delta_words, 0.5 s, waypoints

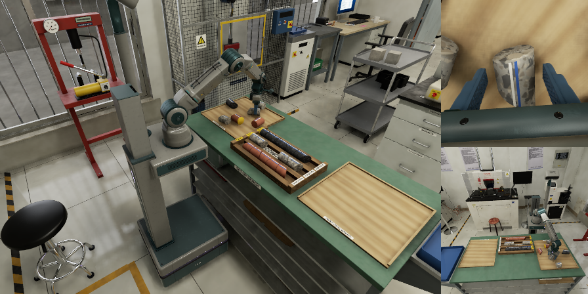R 225 836 1506, 1 100 0, -20 0 -98, 68. Base. Camera 886, -1 60 80, 100 1 0

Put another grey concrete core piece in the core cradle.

R down 5 tipaway 0 B500500500
